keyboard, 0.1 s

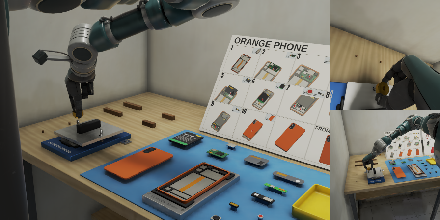R -235 330 982, 3 100 1, -40 1 92, 13, tips 15 26 124, 15 64 125, 7 45 62, -10 42 56, -22 42 51. Base. Camera 409, 0 31 95, 100 -1 0

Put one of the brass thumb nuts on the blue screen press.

> x13
